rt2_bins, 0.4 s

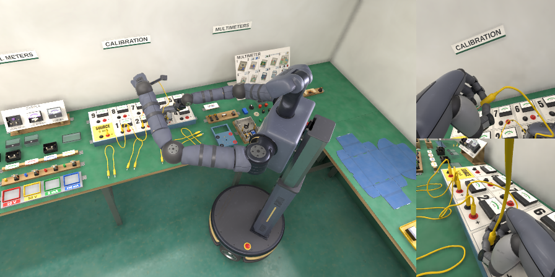R 691 24 47, -2 53 -85, 99 9 4, 0, tips 18 40 105, 20 51 107, 7 45 66, -10 41 59, -21 40 54. L 722 83 370, 13 -43 -90, -85 42 -32, 0, tips 18 -35 105, 19 -55 107, 7 -45 63, -10 -43 56, -22 -41 51. Base. Camera -13 917 1343, 25 -57 -78, -87 -49 8

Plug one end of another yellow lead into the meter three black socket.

0 128 128 128 128 128 128 227 128 123 129 127 133 129 128 127 133 128 128 133 128 128 131 128 128 128 128 128 128 255 128 128 128 128 128 128 128 128 128 128 128 128 128 128 128 128 128 128
